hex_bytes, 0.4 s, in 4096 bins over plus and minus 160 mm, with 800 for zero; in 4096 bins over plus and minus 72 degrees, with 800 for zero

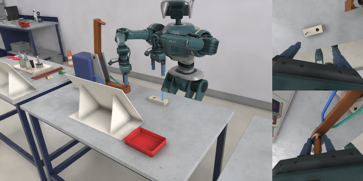R -106 584 1344, -1 100 0, -24 0 97, 39. L 104 512 1319, 0 100 1, -42 -1 91, 110. Base. Camera 710, -3 44 90, 100 6 0

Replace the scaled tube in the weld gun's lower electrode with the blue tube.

8067FE7E47F68052D4BAE800800800800800800000800800800
